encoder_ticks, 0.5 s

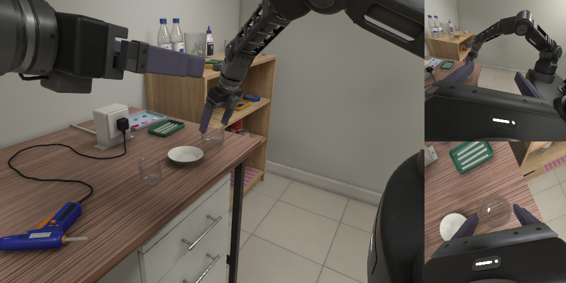R joints -23 65 -60 78 54 37 147, 688 -328 72, 36 -8 -93, -20 -98 0, 94. L joints 76 41 75 100 17 75 77, 466 156 366, -3 -97 -23, -100 5 -5, 110. Torso joints 548. Camera 199 436 424, 50 -76 -41, -83 -55 2
1789,2791,1361,2938,2657,2474,3726,94,2914,2518,2897,3183,2244,2903,2920,110,548

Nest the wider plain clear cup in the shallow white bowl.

1829,2829,1385,2893,2670,2459,3726,94,2914,2518,2897,3183,2244,2904,2919,110,548
